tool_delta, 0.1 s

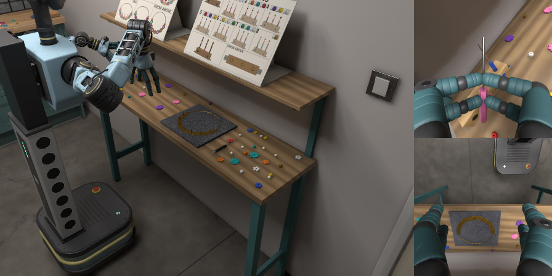R -238 635 1234, -1 100 0, -68 0 74, 112, tips 19 -66 131, 19 66 131, -19 66 131, -19 -66 131. L -458 762 1833, 87 46 15, -9 46 -88, 0, tips 19 5 108, 19 -6 108, -19 -8 109, -19 10 109. Base. Camera 1706, 0 58 81, 100 -1 0

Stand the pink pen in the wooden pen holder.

R500500500m500500500r500500500 L499481495509513483500t500498499i500503498m500506496r500495497 B500500500
